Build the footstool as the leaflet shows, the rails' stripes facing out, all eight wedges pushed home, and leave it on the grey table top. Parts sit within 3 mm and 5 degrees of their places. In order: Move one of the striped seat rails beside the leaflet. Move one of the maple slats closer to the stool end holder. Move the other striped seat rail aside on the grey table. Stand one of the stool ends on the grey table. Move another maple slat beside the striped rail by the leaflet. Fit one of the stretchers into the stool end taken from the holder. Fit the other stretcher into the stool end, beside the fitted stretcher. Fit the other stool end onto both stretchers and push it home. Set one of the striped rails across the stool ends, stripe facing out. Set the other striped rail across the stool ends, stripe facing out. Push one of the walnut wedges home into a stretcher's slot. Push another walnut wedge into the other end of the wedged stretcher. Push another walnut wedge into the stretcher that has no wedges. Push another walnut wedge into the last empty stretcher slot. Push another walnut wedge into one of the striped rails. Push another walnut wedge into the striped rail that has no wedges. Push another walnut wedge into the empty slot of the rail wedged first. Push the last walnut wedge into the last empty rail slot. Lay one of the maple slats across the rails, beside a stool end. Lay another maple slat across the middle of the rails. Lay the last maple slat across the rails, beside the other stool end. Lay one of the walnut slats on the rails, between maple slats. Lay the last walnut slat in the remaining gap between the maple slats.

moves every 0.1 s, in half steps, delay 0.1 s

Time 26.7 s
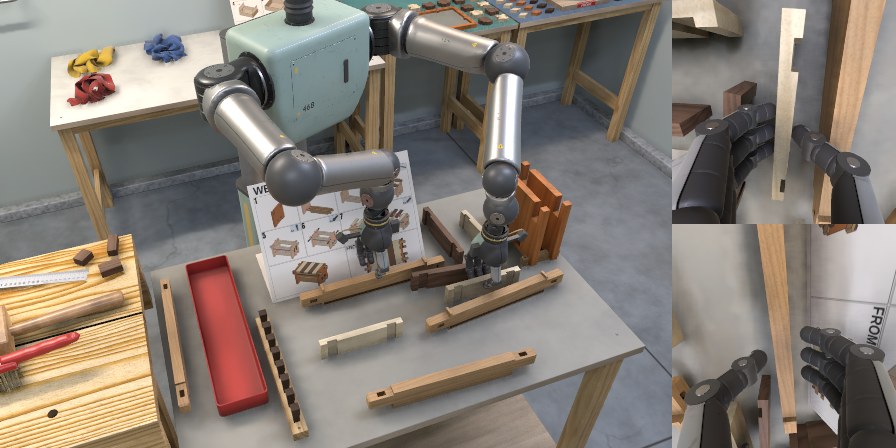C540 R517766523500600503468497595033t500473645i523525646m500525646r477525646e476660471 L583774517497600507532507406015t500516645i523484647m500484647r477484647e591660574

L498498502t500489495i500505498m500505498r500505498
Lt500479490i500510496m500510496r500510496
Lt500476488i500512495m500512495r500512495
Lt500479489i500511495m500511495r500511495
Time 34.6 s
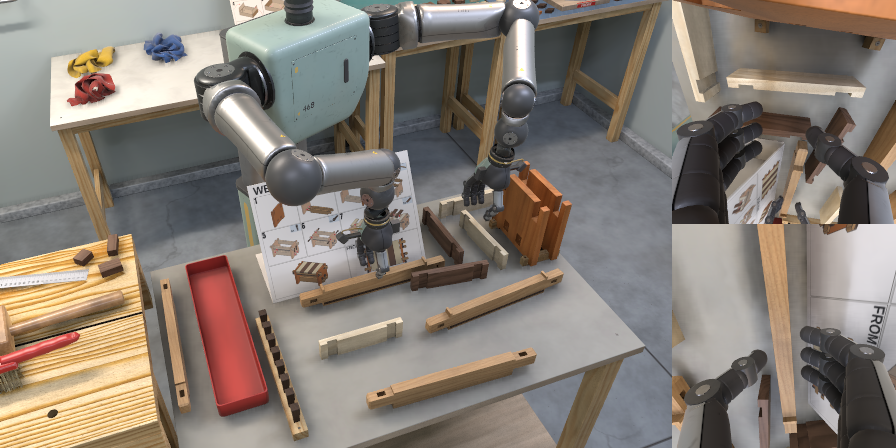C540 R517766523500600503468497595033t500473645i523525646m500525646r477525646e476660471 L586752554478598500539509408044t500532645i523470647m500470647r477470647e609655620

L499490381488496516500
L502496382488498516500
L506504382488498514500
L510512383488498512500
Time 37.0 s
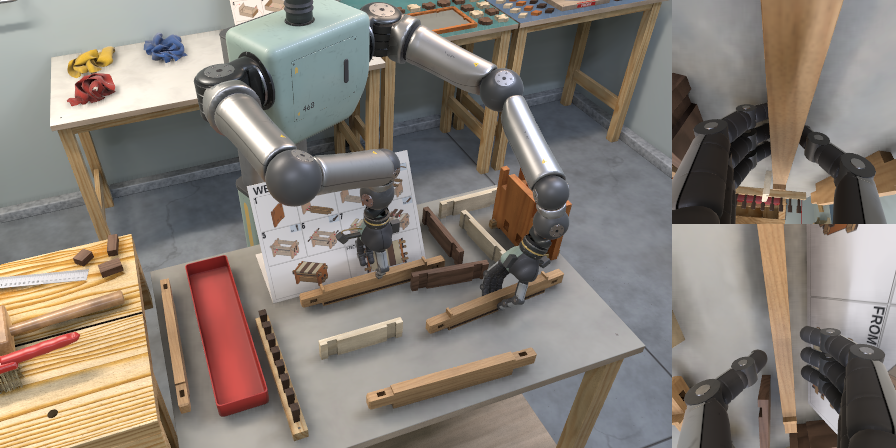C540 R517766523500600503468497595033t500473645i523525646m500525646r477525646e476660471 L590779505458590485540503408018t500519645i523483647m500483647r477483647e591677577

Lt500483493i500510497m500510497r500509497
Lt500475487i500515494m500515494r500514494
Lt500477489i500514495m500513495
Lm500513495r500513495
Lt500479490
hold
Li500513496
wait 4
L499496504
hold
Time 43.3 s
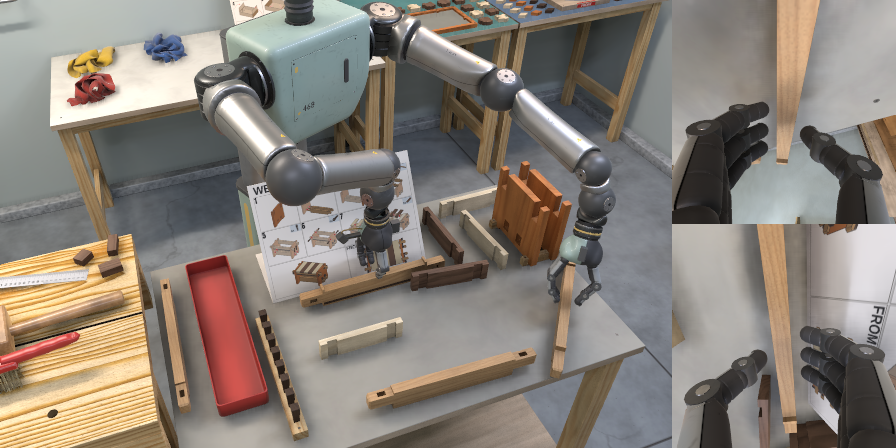C540 R517766523500600503468497595033t500473645i523525646m500525646r477525646e476660471 L628769496480589460593504463032t500526645i523476647m500476647r477476647e592677578

L489474522502500500500t500504500i500496499m500496499r500496499
L484448539506498501500i500496500m500496500r500496500e537482557
L481428560514490500500e544470574
L475420575524484498500
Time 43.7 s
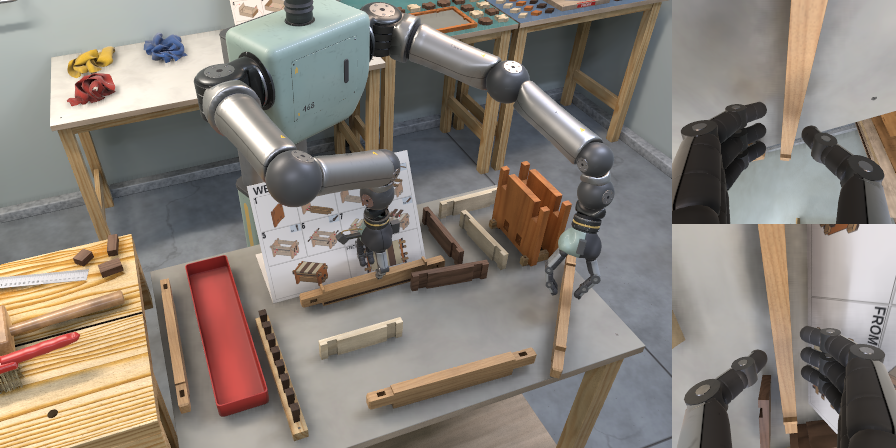C540 R517766523500600503468497595033t500473645i523525646m500525646r477525646e476660471 L627763500481590461593504464037t500528645i523473646m500473646r477474646e597675586

L473414583530476497500
L471418586534468497500e519432542
L474422589534460497500e516412536
L474424593534456495500e507408533
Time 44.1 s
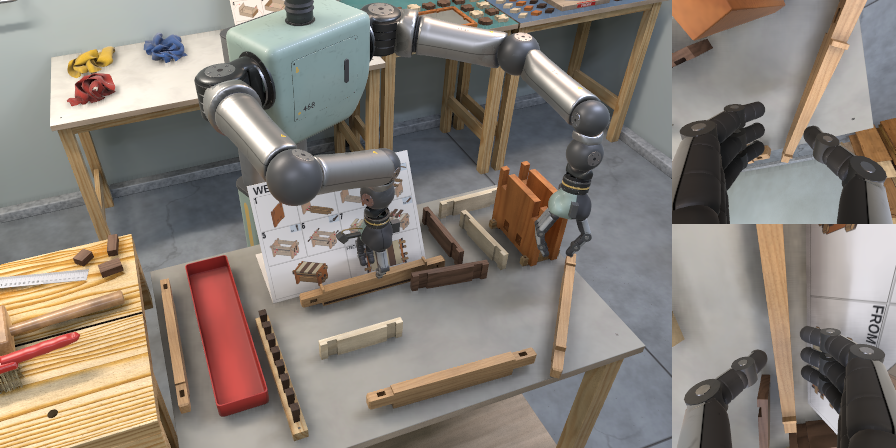C540 R517766523500600503468497595033t500473645i523525646m500525646r477525646e476660471 L622746517488597477598508482040t500530645i523472647m500472647r477473647e605664602

L475426599530454495500e501406534
L476432603526456496500e494404539
L478434605518462499500e490410554
L478440605512470502500e487420569
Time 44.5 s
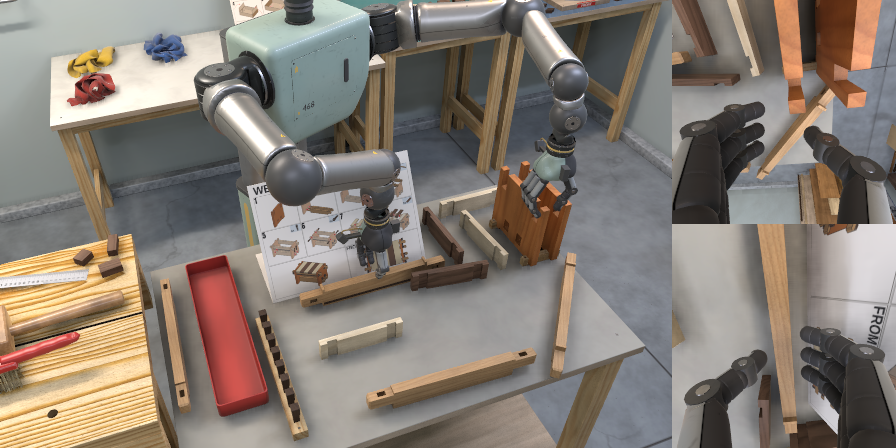C540 R517766523500600503468497595033t500473645i523525646m500525646r477525646e476660471 L617731538497600495599504516040t500530645i523472647m500472647r477472647e606644612

L477454601505480503500e486438577
L480472590501488504500e490470578
L487506559501494504500e499502547
L494534527
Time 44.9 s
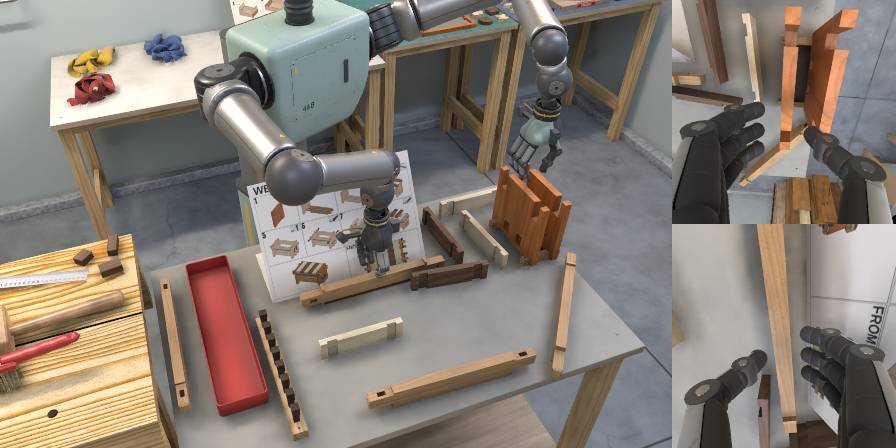C540 R517766523500600503468497595033t500473645i523525646m500525646r477525646e476660471 L613721559497600498595504531040t500530645i523472647m500472647r477472647e604631631

L497530505
hold
hold
hold
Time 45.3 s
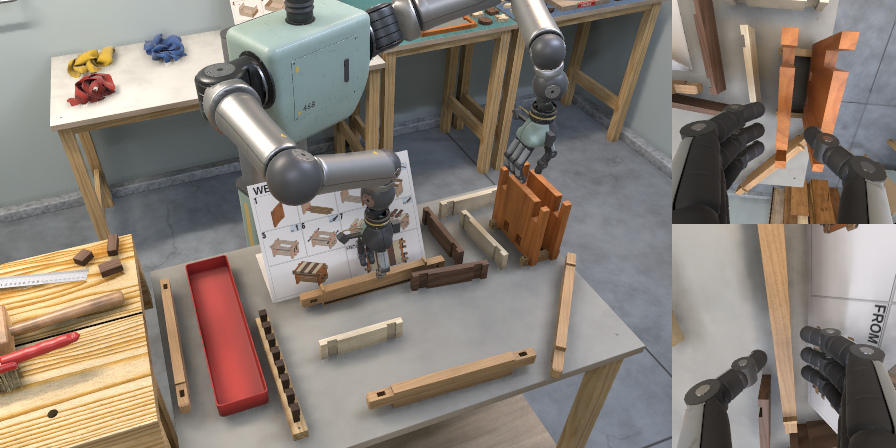C540 R517766523500600503468497595033t500473645i523525646m500525646r477525646e476660471 L613727562495600499595505532040t500530645i523472647m500472647r477472647e605634634

hold
hold
L500500498
L501500496
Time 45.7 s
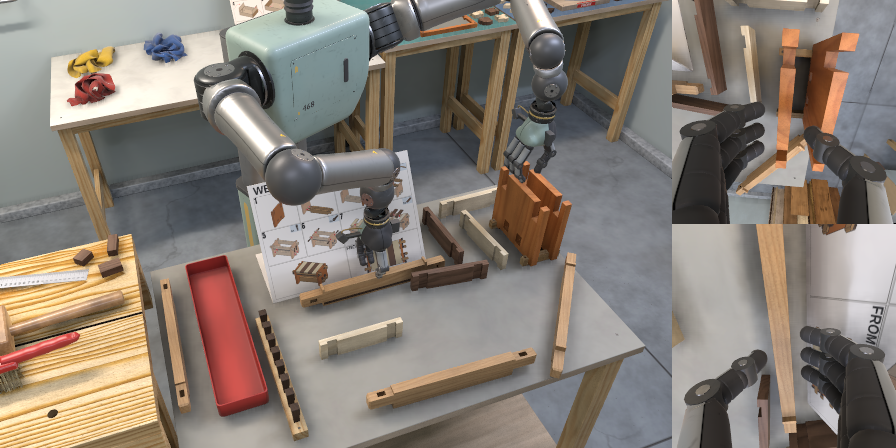C540 R517766523500600503468497595033t500473645i523525646m500525646r477525646e476660471 L613726563495600499595505532040t500530645i523472647m500472647r477472647e605634634

L500498498
hold
hold
L494528501500498502500t500497500i500504500m500503500r500503500
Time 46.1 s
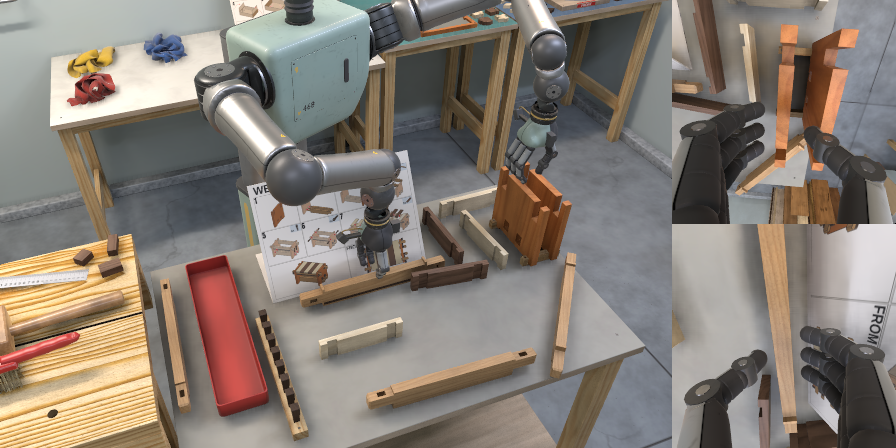C540 R517766523500600503468497595033t500473645i523525646m500525646r477525646e476660471 L613727562495600499595505532040t500530645i523472647m500472647r477472647e605634633

L492558501t500495500i500505500m500505500r500505500
L494566501498498502500i500505500m500505500r500505500
L496558499t500499500i500501500m500501500r500501500
L496542501t500494498i500504499m500503499r500503499
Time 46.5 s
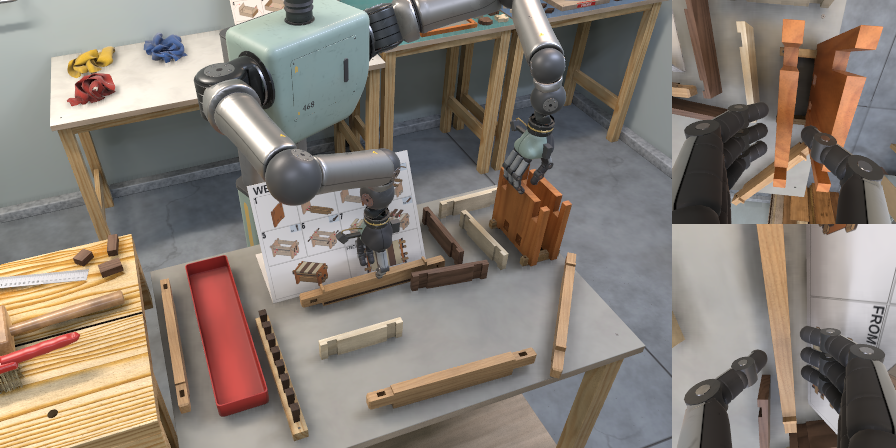C540 R517766523500600503468497595033t500473645i523525646m500525646r477525646e476660471 L613736562494600499594506533032t500526645i523476647m500476647r477476647e606638632

L496524501t500499500i500502500m500501500r500502500
L496510501t500496500i500505500m500505500r500505500
L496504501t500494501i500504500m500507500r500507500
Lt500491501i500505500r500505500
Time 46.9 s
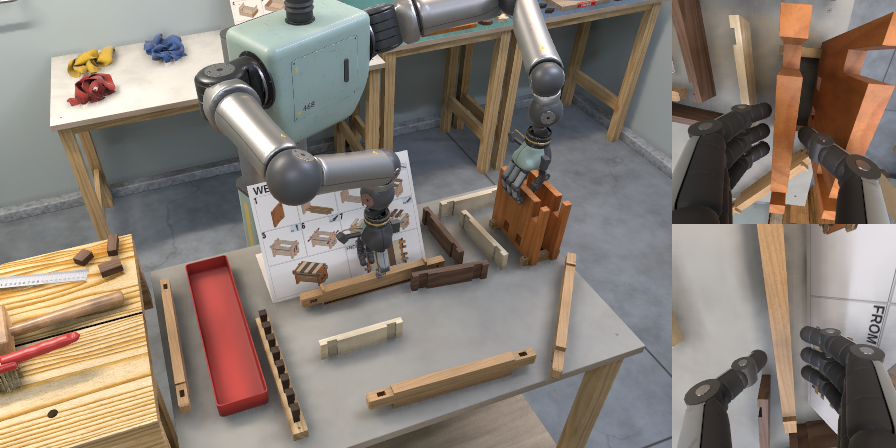C540 R517766523500600503468497595033t500473645i523525646m500525646r477525646e476660471 L613743562494600498594507534027t500523644i523479647m500478646r477479646e607642631

Lt500496500i500505500m500505500r500505500
Lt500495500i500505500m500504500r500505500
Lt500495498i500502499m500502499r500502499
Lt500484493i500506497m500507497r500507497
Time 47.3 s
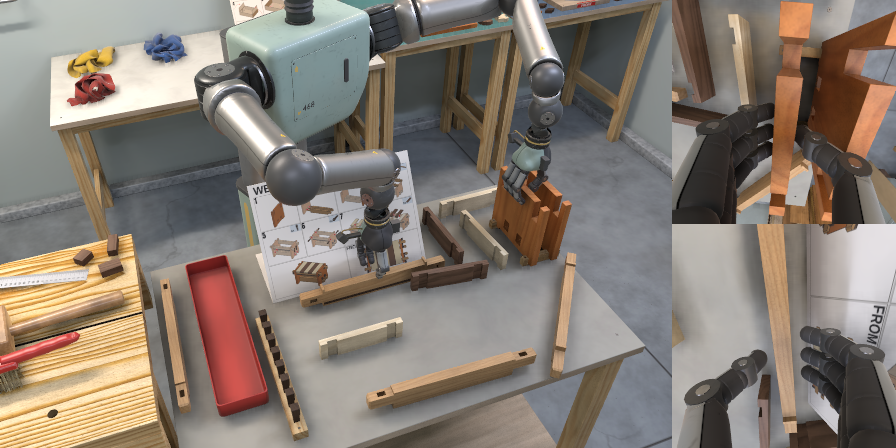C540 R517766523500600503468497595033t500473645i523525646m500525646r477525646e476660471 L613744563494600498594507534015t500518645i523485647m500485647r477485647e607642631

Lt500475487i500511495m500511495r500512495
Lt500475487i500512495m500512495
Li500513495m500513495r500513495
Lt500476487
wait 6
L496466499e495480495
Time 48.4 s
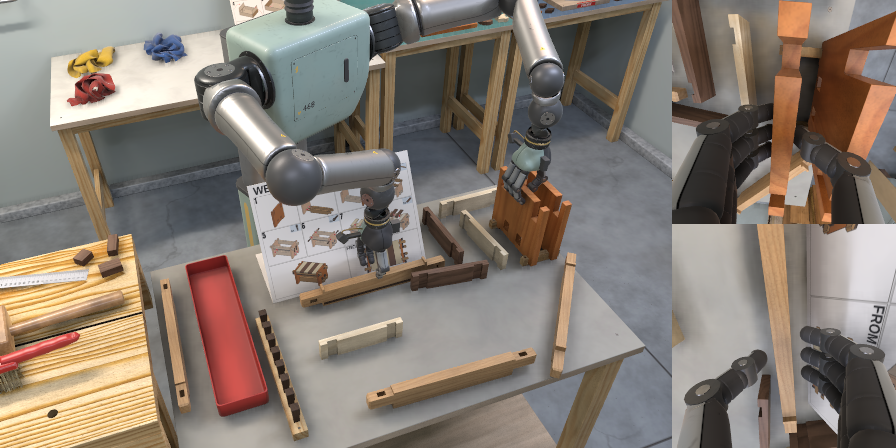C540 R517766523500600503468497595033t500473645i523525646m500525646r477525646e476660471 L613744563494600498594507534012t500515644i523485646m500485646r477485646e607642631

L495436495r500514494
L485422468
L470426440
L462444411502498500500
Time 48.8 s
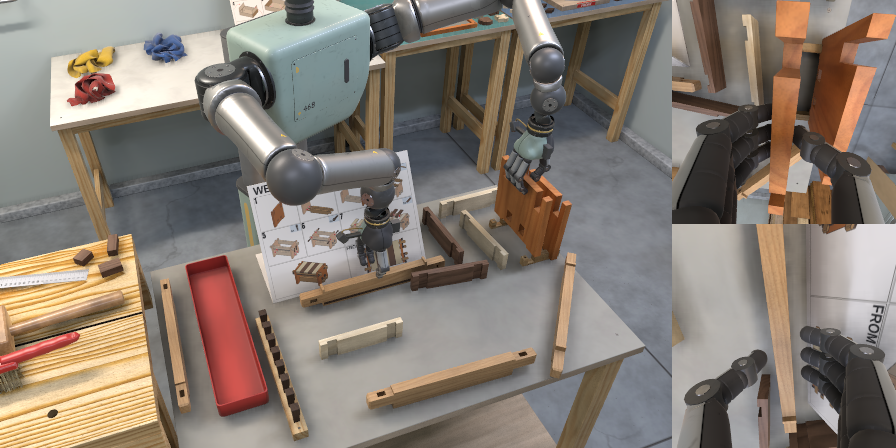C540 R517766523500600503468497595033t500473645i523525646m500525646r477525646e476660471 L611732558494600498594507534012t500515644i523485646m500485646r477485646e606637630

L457464393e485474395
L452478388500498500500e480482388
L453486392500498498500e475492393
L453494392498496498500e470504389
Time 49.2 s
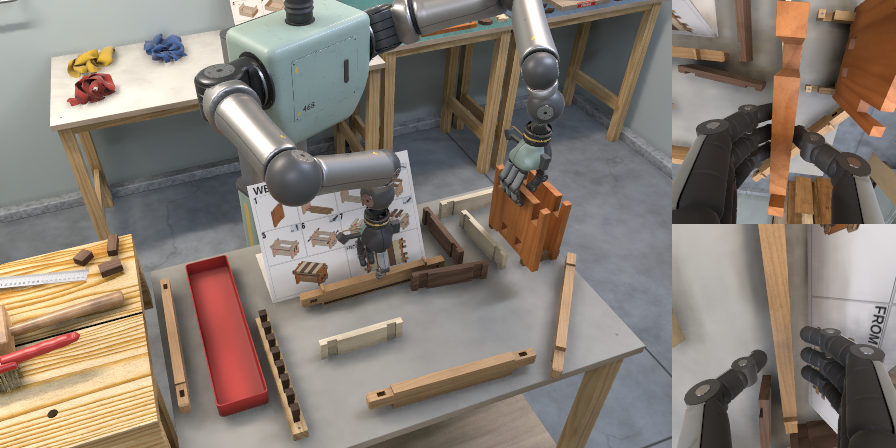C540 R517766522500600503468497595033t500473645i523525646m500525646r477525646e476660471 L602725535494600499593506535012t500515644i523485646m500485646r477485646e603631610

L453502392e462508389
L455510394498498500500
L457518395
L461526405500498498500
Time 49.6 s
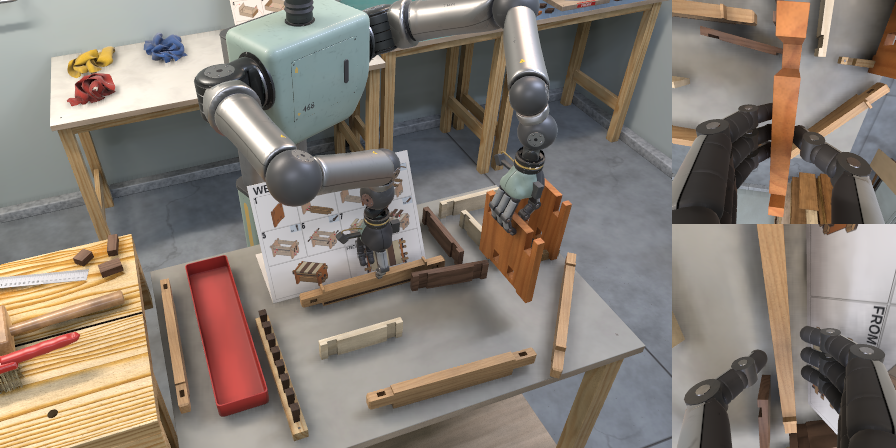C540 R517766523500600503468497595033t500473645i523525646m500525646r477525646e476660471 L592727512494600498593506537012t500515644i523485646m500485646r477485646e595632587

L466534422
L479542455
L489544480t500476488m500514494
L497526496
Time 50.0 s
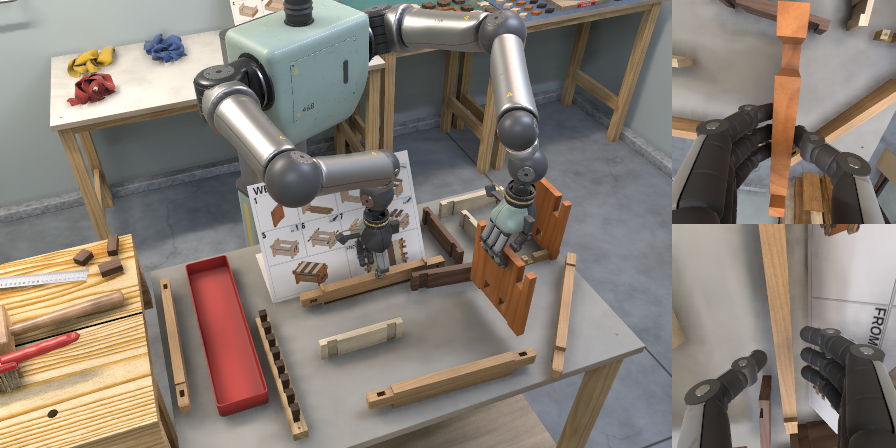C540 R517766522500600503468497595033t500473645i523525646m500525646r477525646e476660471 L586736496495600499592505538012t500515644i523485646m500485646r477485646e585639570

L501506504
hold
hold
hold
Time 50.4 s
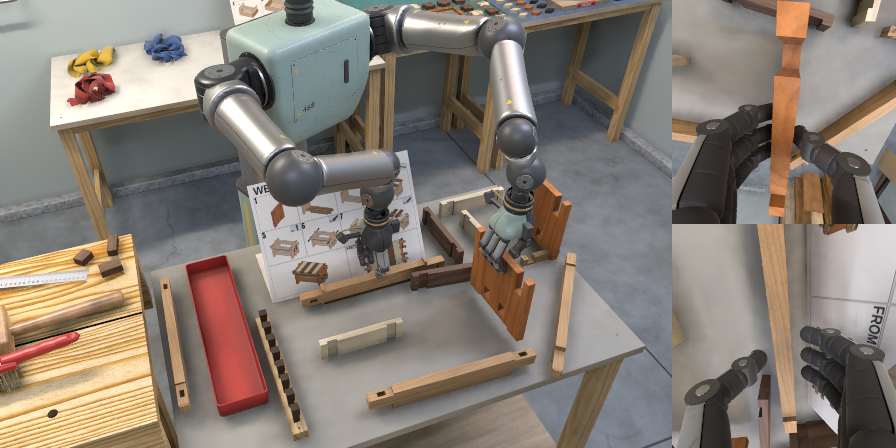C540 R517766523500600503468497595033t500473645i523525646m500525646r477525646e476660471 L586738496495600498592505538012t500515644i523485646m500485646r477485646e585642569

hold
hold
L499496504
hold
hold
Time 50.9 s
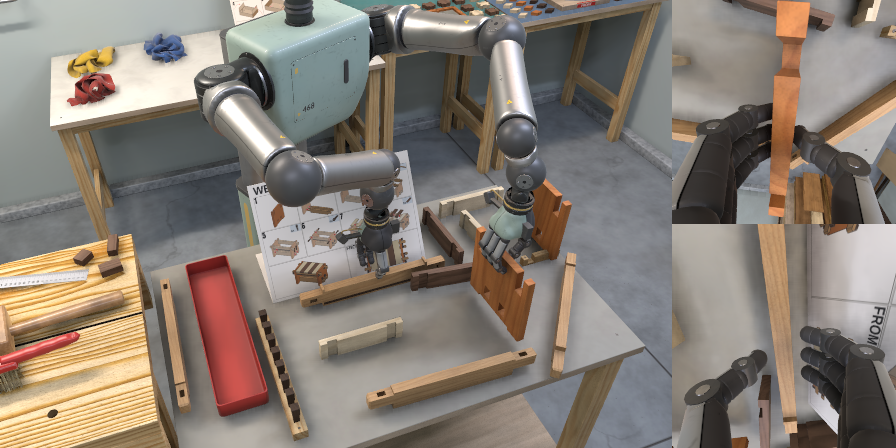C540 R517766523500600503468497595033t500473645i523525646m500525646r477525646e476660471 L586739496495600498592505538012t500515644i523485646m500485646r477485646e585642569

L498496502
hold
L501506504498500502500
L505520507497500507500
L507526509
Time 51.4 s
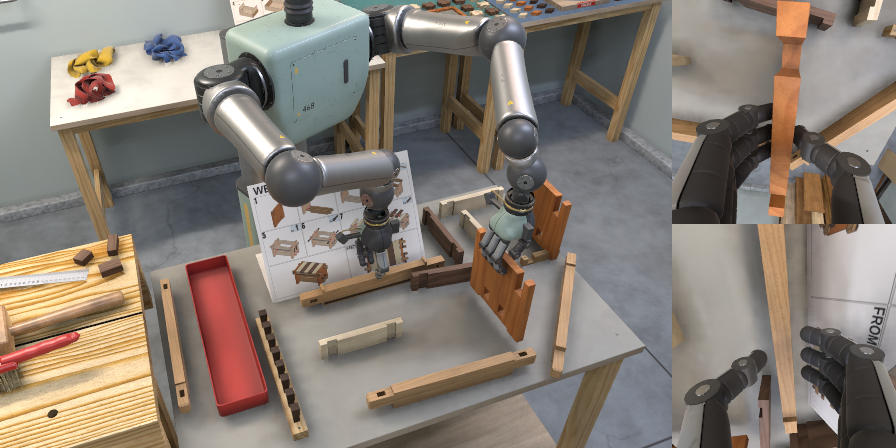C540 R517766523500600503468497595033t500473645i523525646m500525646r477525646e476660471 L587741497493600497592508538012t500515644i523485646m500485646r477485646e586644570

L503522508498500502500
L499516504
L496510503
L496506503
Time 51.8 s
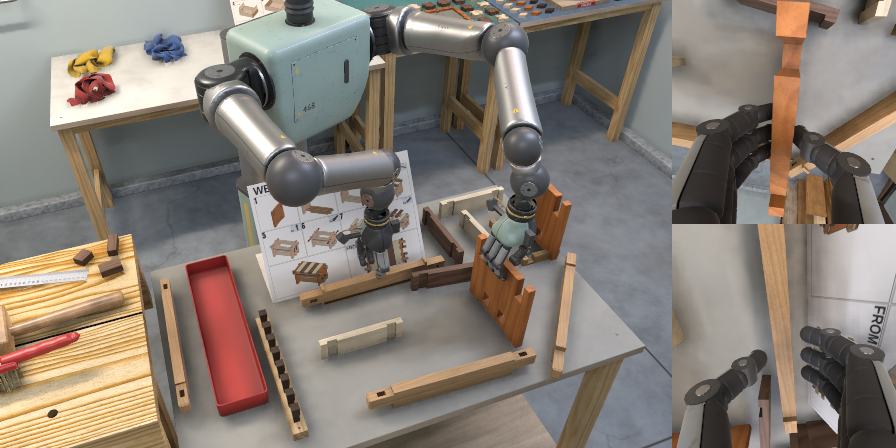C540 R517766523500600503468497595033t500473645i523525646m500525646r477525646e476660471 L588745497492600497592509537012t500515644i523485646m500485646r477485646e587646570

L496506503
L498508502
hold
hold
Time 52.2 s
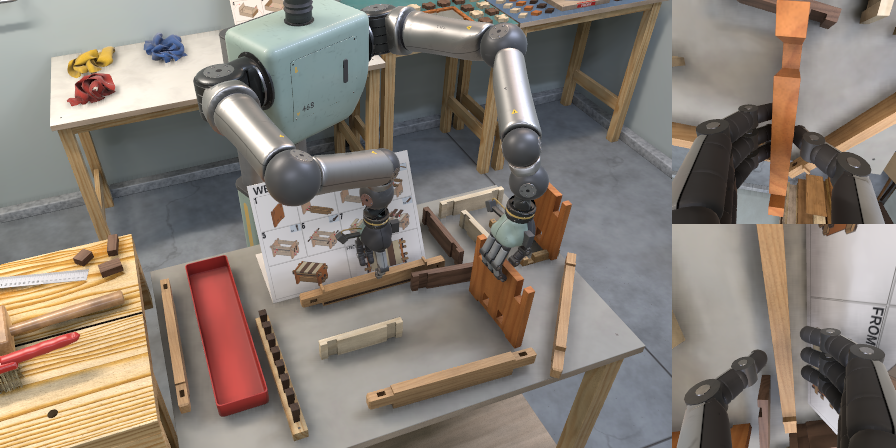C540 R517766523500600503468497595033t500473645i523525646m500525646r477525646e476660471 L587745497492600496592509538012t500515644i523485646m500485646r477485646e587647570

hold
R493488471t500498500i500502500m500502500r500502500
R486478439
R482470412502500502500r500502500
R479466394
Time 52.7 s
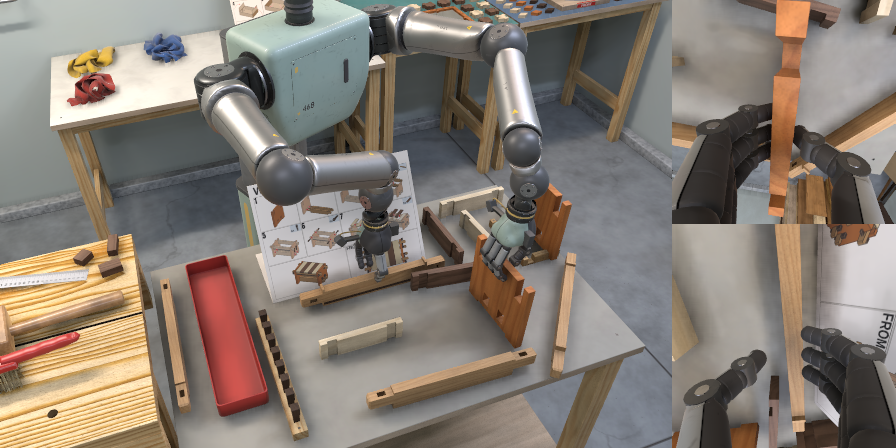C540 R516764517500600503468497595036t500472645i523526647m500526646r477526646e470658469 L588745497492600496592509537012t500515644i523485646m500485646r477485646e587647570

R478464384502500502500e417462475
R476468384502498502500e426466483
R479478390502498502500 Li500514495m500515494r500515494
R481494406502500502500
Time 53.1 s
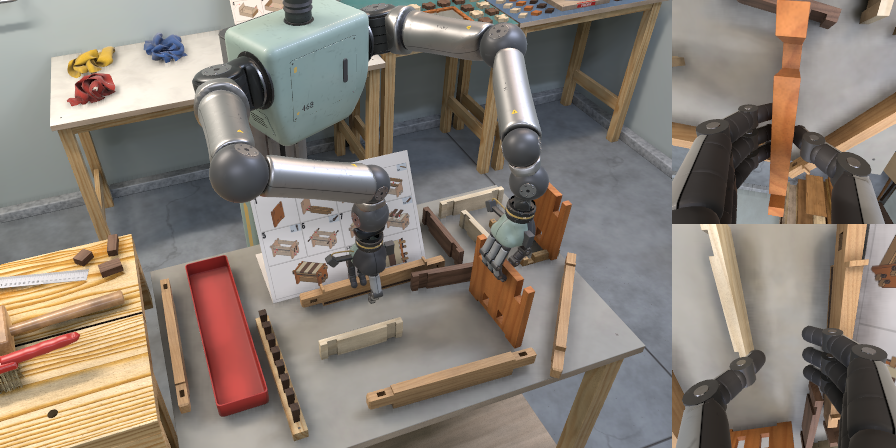C540 R511757492499600505468495594037t500472645i523527647m500527647r477527647e452650463 L587745497492600496592509538012t500515644i523485646m500485646r477485646e587647570

R488518437
R493538469
R498530490
hold
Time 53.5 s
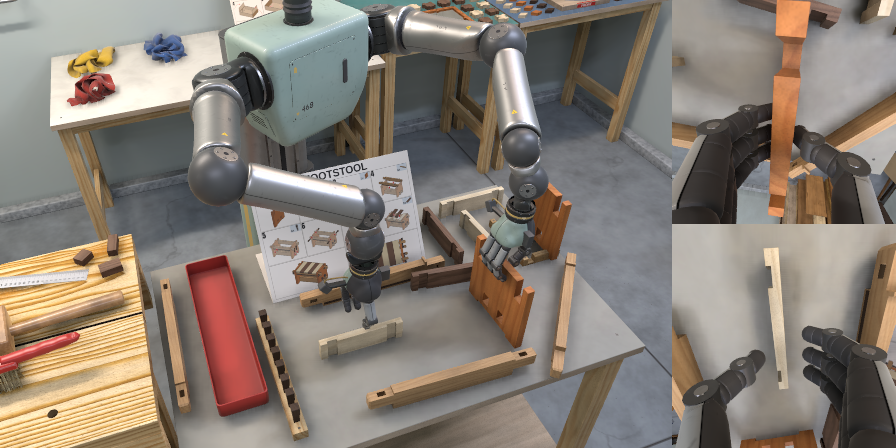C540 R507760477498600507467493594037t500472645i523527647m500527646r477527647e446652462 L587745497492600496592509538012t500515644i523485646m500485646r477486646e587647570

hold
hold
R498522500t500501500i500498500m500498500r500498500
R496546499500502500500t500504500i500495500m500495500r500495500
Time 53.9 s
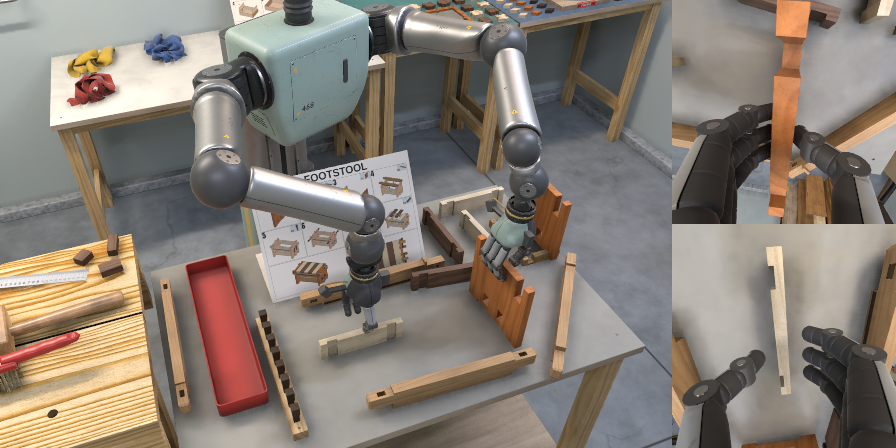C540 R508762477498600506468494594037t500472645i523527647m500527646r477527647e446653462 L587745497492600496592509538012t500515644i523485646m500485646r477486646e587647570

R496552501
R500544502t500504500i500496500m500496500r500496500
R500532502i500499500m500499500r500499500
R500520502t500509498i500495499m500495499r500495499e512508500
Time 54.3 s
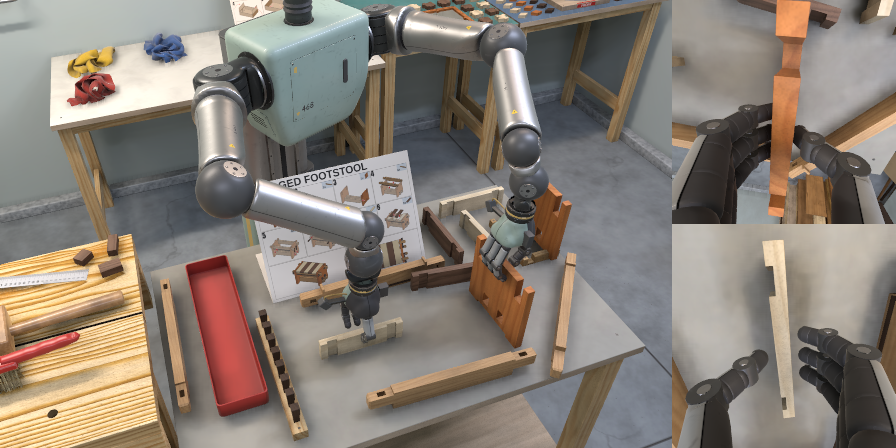C540 R507772477498600506468493595029t500475645i523522647m500522646r477522646e448659462 L587745497492600496592509538012t500515644i523485646m500485646r477486646e587647570

R500510502t500502500i500497500m500497500r500497500
R500504500t500504500i500494500m500495500r500495500
Rt500505501
Ri500496500m500496500r500496500
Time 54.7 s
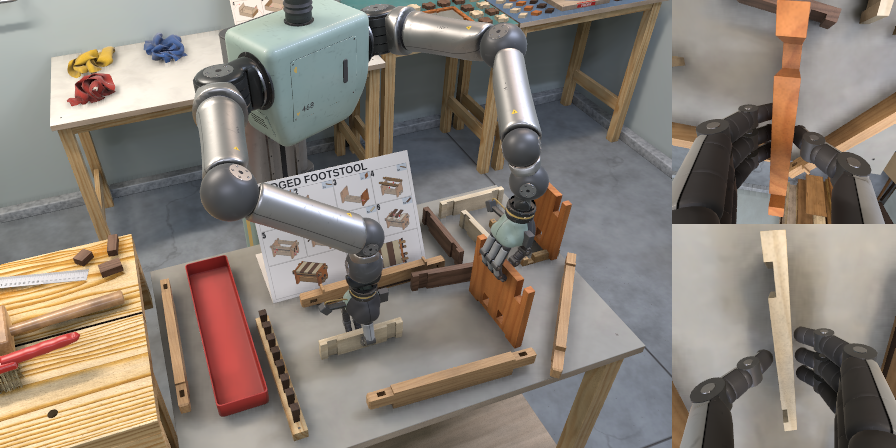C540 R507775477498600506468494595021t500479644i523518646m500518646r477519646e449660462 L587745497492600496592509538012t500515644i523485646m500485646r477486646e587647570

Ri500495500m500496500r500496500
Rt500504500m500496500r500496500
R500498502t500499500i500501500m500496500r500496500
Rt500512495i500495498m500495498r500495498
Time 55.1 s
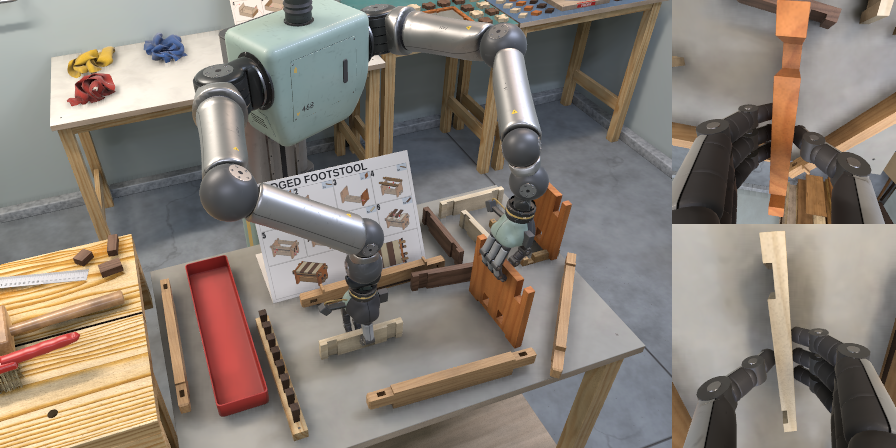C540 R507775477499600506468494595014t500483645i523514647m500515647r477515647e449660462 L587745497492600496592509538012t500515644i523485646m500485646r477486646e587647570

Rt500522489i500489495m500490496r500490496
Rt500527485i500486494m500488494r500488494
Rt500524487
Rt500524488i500486495m500487495
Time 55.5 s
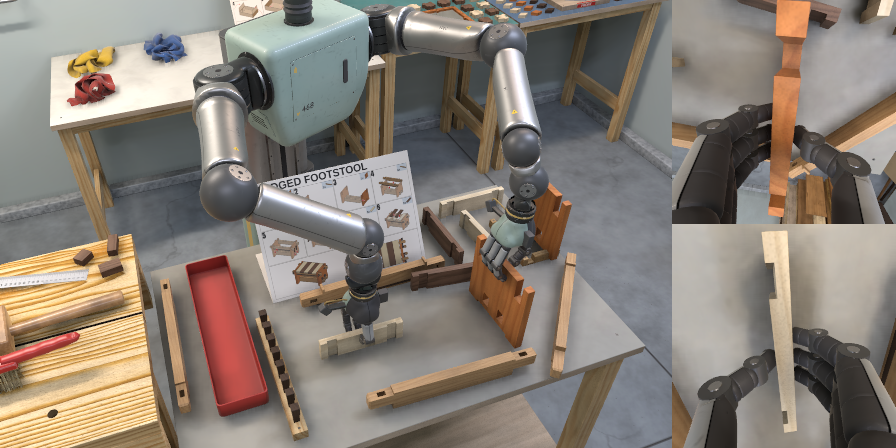C540 R507775477499600506468494595010t500486644i523514646m500514646r477513646e449660462 L587745497492600496592509538012t500515644i523485646m500485646r477486646e587647570

Rt500525487i500485494m500486494r500487494
Rt500526486m500485494r500486494
R500494502
R499470506
R501446516
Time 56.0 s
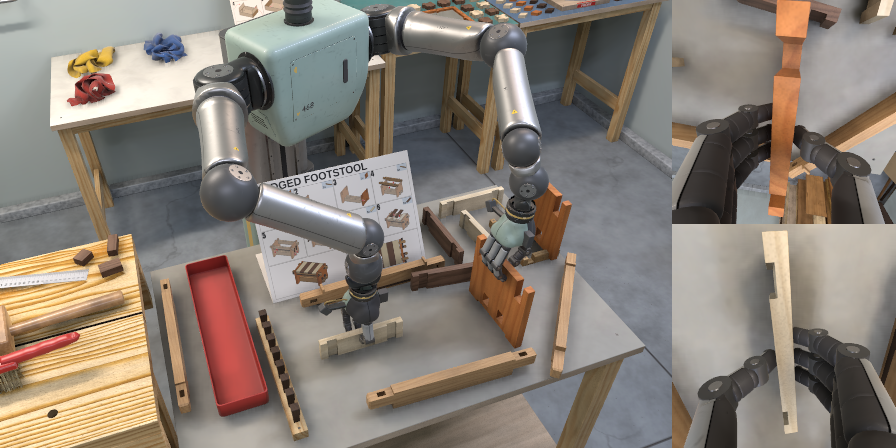C540 R507774477498600506468494595010t500486644i523514646m500514646r477514646e448659462 L587745497492600496592509538012t500515644i523485646m500485646r477486646e587647570

R500446551
R499460583498498502500
R501480595 Lt500477489r500515493
R502498591500498500500e542504510
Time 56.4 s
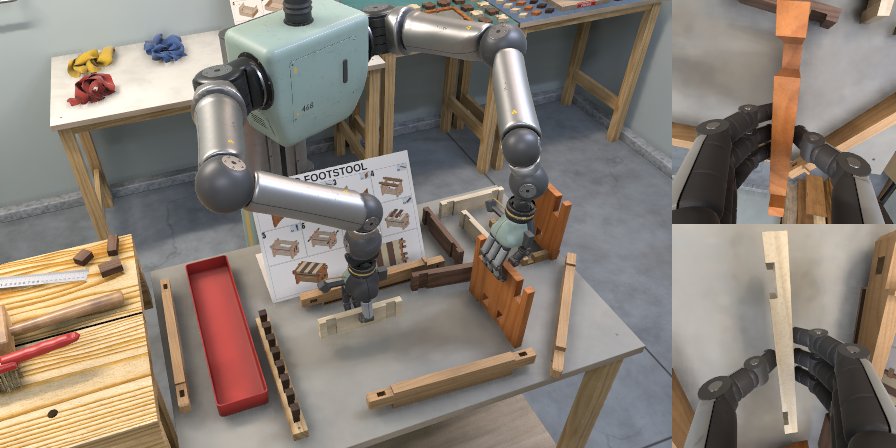C540 R507765487498600506468494595010t500486644i523514646m500514646r477514646e449655462 L587745497492600496592509538012t500515644i523485646m500485646r477486646e587647570

R500522565
R499536531500498502500
R500528510
hold
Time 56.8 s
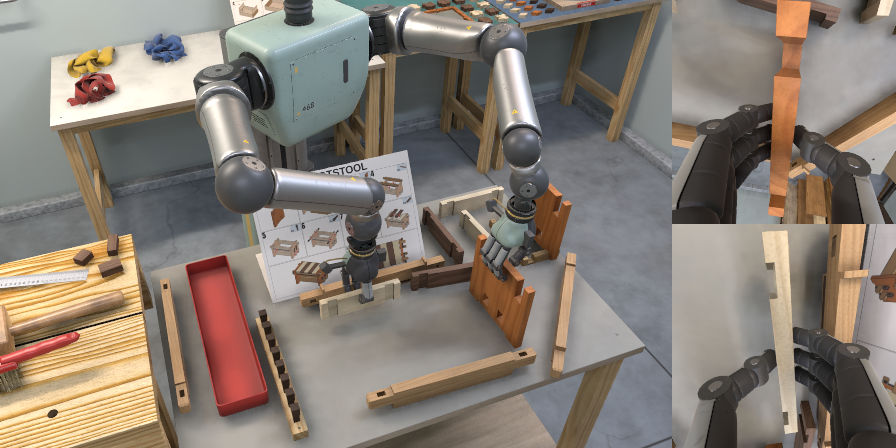C540 R507768500497600505467494594010t500486644i523514646m500514646r477514646e456658464 L588745497492600496592509538012t500515644i523485646m500486646r477486646e587647570

hold
hold
R500508498504500499500
R499520496506500501500
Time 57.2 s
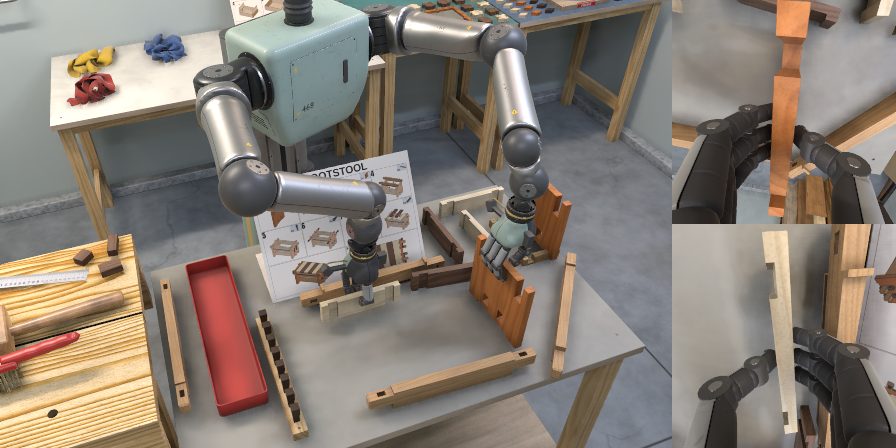C540 R507770501497600506466494594010t500486644i523514646m500514646r477514646e456660464 L588745497492600496592509538012t500515644i523485646m500486646r477486646e587647570

R498522498
R500518502502500500500
R500514502t500525487i500484494
R500508500
